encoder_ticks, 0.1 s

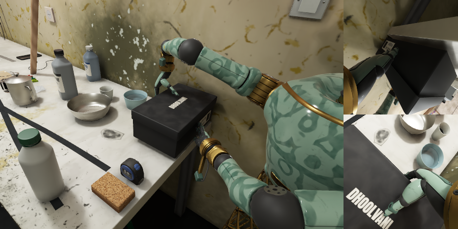R joints 114 29 -80 73 -114 83 136, 249 -476 863, -30 57 -76, 52 -58 -63, 81, tips 13 -10 103, 18 90 104, 4 91 105. L joints 79 -20 58 88 -51 33 -146, 255 -289 843, 60 -79 7, 76 60 24, 26, tips 47 -87 62, 23 -121 80, 5 -131 82. Torso joints 583. Camera 496 181 1235, -32 -78 -54, -94 34 7
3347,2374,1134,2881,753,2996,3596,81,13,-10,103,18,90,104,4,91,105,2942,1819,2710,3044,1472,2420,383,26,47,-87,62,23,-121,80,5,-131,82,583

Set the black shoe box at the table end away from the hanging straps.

3350,2346,1129,2864,749,3022,3636,73,13,-10,103,19,85,105,4,85,106,2970,1852,2730,3055,1462,2404,407,23,47,-88,62,22,-120,80,4,-127,88,583
